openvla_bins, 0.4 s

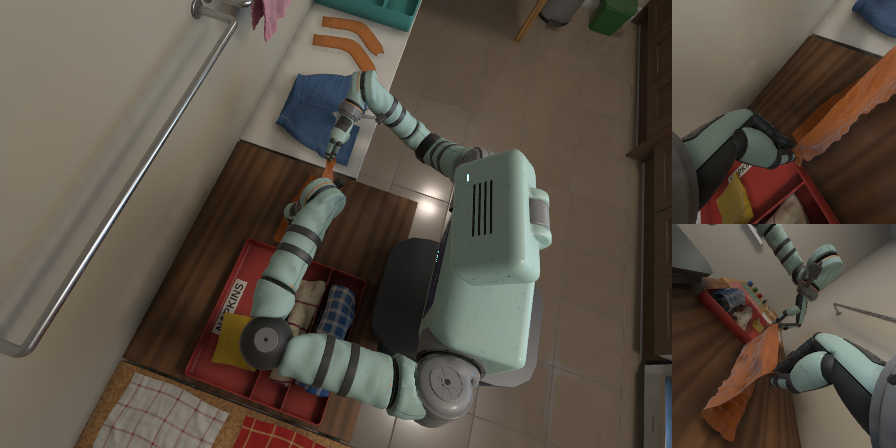R -15 -182 1018, -37 63 68, -37 57 -73, 0, tips 13 34 105, 17 40 105, 5 37 105. L -80 0 939, 18 44 88, 93 21 -30, 0, tips 11 -37 104, 19 -39 104, 2 -39 106. Base. Camera 1024, 8 -37 -92

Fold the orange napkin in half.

142 139 141 128 128 128 0 128 128 128 128 128 128 128 128 128 142 138 141 127 131 126 1 128 128 128 128 128 128 128 128 128 128 128 128
